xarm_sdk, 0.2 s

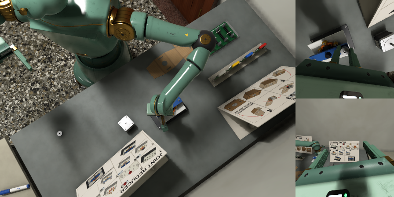R 440 -32 519, 60 78 -15, 79 -57 22, 110. L 392 436 100, -1 0 -100, 17 -99 0, 25. Base. Camera 588 420 1241, -22 -4 -98, -18 98 0
right.set_servo_cartesian([440.0, -31.7, 519.5, 123.7, -74.8, 109.7])
right.set_gripper_position(850)
left.set_servo_cartesian([391.9, 436.4, 99.7, -179.9, 0.6, 9.8])
left.set_gripper_position(193)
base.move(0.0, 0.0, 0.0)

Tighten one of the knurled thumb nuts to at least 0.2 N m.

right.set_servo_cartesian([439.7, -32.0, 519.6, 123.4, -74.8, 110.0])
left.set_servo_cartesian([391.4, 436.4, 100.2, -180.4, 0.5, -16.7])
left.set_gripper_position(99)
base.move(0.2, 0.0, 0.0)
